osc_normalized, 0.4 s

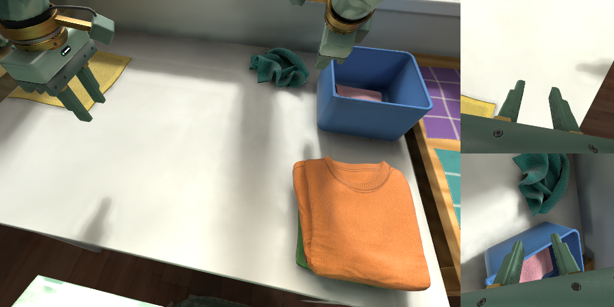R 686 -95 158, 49 -3 -87, 87 -5 49, 39. L 444 314 161, -1 0 -100, -100 0 1, 36. Base. Head 12 57. Camera 214 14 448, 53 11 -84, 20 -98 0

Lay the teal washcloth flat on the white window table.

[0.125, 0.152, -0.398, -0.015, -0.235, -0.031, 0.28, 0.000, 0.000, 0.000, 0.000, 0.000, 0.000, 0.34, 0.000, 0.000, 0.000, 0.000, 0.000]
